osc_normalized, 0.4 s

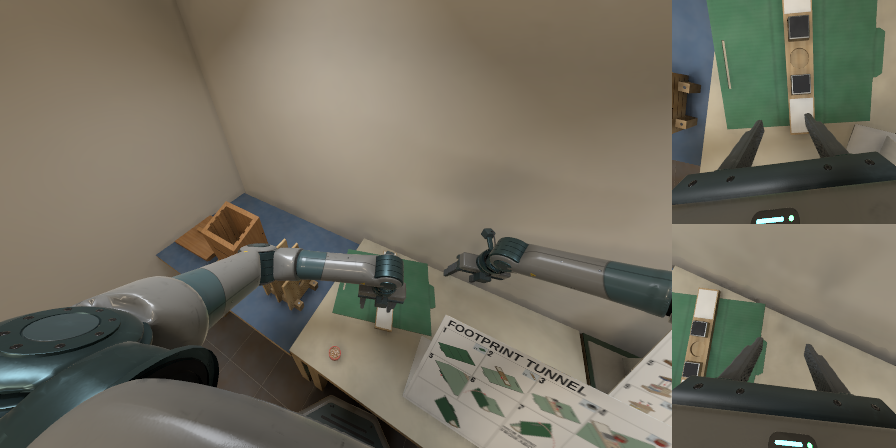R 680 -225 118, 33 11 -94, 13 -99 -7, 76. L 484 24 79, 11 3 -99, 21 -98 0, 76. Base. Camera 132 28 812, 65 25 -72, 36 -93 0

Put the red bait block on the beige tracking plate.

[0.000, 0.000, 0.000, 0.000, 0.000, 0.000, -0.20, -0.518, 0.200, 0.031, 0.032, -0.134, 0.132, -0.19, 0.000, 0.000, 0.000]
